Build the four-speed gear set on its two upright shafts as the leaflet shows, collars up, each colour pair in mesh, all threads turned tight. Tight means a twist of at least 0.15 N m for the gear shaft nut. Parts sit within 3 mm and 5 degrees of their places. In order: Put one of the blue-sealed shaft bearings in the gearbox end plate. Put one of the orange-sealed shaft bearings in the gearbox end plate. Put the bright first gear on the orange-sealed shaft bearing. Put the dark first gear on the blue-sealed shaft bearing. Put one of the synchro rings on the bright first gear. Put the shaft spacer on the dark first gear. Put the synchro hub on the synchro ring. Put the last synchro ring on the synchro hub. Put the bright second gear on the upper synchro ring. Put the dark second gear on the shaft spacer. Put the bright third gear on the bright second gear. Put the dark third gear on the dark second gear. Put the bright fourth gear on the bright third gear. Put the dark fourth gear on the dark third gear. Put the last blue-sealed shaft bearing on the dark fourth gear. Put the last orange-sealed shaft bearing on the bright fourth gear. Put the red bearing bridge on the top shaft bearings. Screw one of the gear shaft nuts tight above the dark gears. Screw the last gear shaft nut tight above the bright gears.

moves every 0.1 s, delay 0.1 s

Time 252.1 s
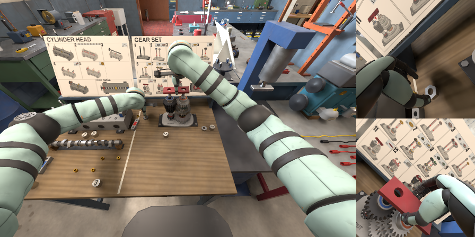C549 R497578366500600500498500600038t512514604i518565606m504566605e555563305 L450620370500600500527500404025t513487604i513434605m505463562e405561295 E499541

R501503498 L500505499
R501508497500501500500 L499512499
R501510498 L499514499
R501509499 L500513498
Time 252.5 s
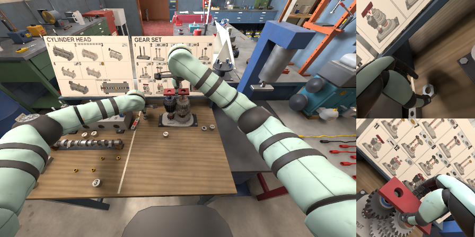C549 R497582366500600500499500600038t512514604i518565606m504566605e556565305 L450625370500600500527500404025t513487604i513434605m505463562e406564294 E499541

R500508498 L500511498
R500508498 L500509499
R501509498 L500508499
R501509498 L500506498
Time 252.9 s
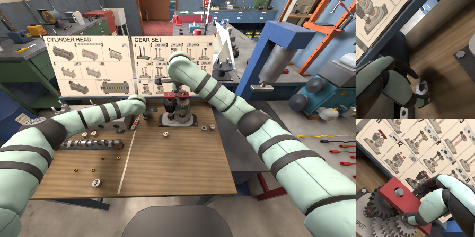C549 R497586366500600500499500600038t512514604i518565606m504566605e556568304 L450630370500600500527500404025t513487604i513434605m505463562e407567294 E499541

R501504499 L501503498
R501500499
Rt503525494i499485497
hold
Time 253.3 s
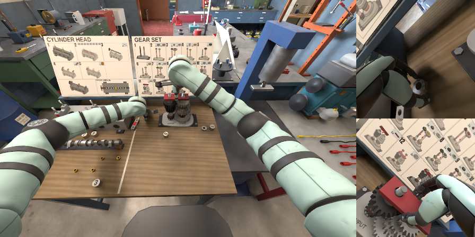C549 R497588366500600500499500600038t513514605i518565606m504565605e556569304 L450631370500600500527500404025t513487604i513434605m505463562e407567294 E499541

Rt502519496i499489498m500491498 Lt500497500i500503500
Rt500507499i500496499m500497499 Lt500491500i500508500
Rt499500500i501500500m500501500 L500498500t500488500i500512500
Rt500499500i501501500m500501500 Lt500489500i500511500
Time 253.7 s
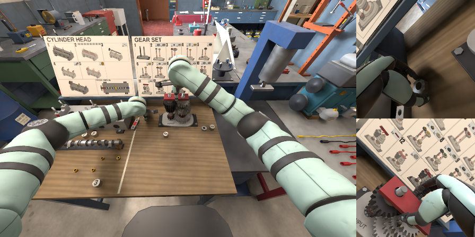C549 R497588366500600500499500600040t513513605i518566605m504566605e556569304 L450631370500600500527500404015t513480604i513441606m505463562e407567294 E499541

Rt500499500i500502500m500502500 Lt500497499i500504499
Rt500498500i500502500m500502500 Lt501494498i501507497m500500498
Rt500494500i500505500m500506500 Lt501491497i502510496m500500497
Rt500492500i500506500m500506500 Li501509498
